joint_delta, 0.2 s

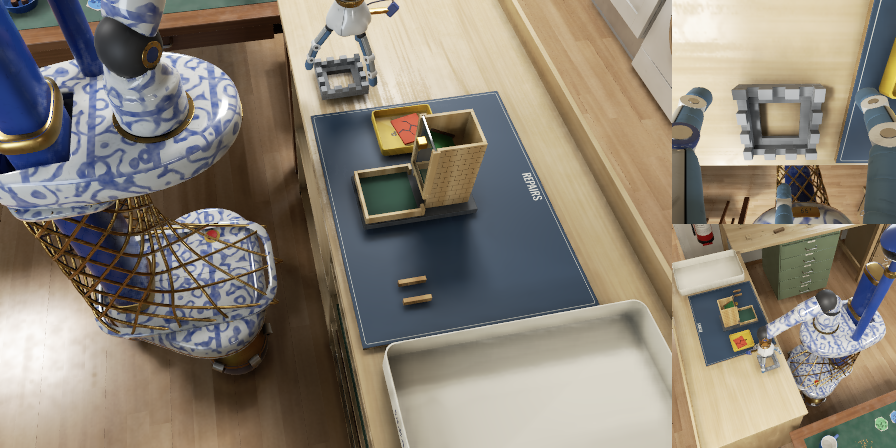R joints -48 32 -46 112 31 49 106, 470 85 920, -1 -1 -100, -51 -86 1, 142, tips 0 -82 147, 71 41 147, -71 41 146. Torso joints 533. Base. Camera 249 -862 1769, 11 53 -84, 98 -20 1

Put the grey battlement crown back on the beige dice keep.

R510502508504511492488500t500500499i500500500m500500500 B500500500
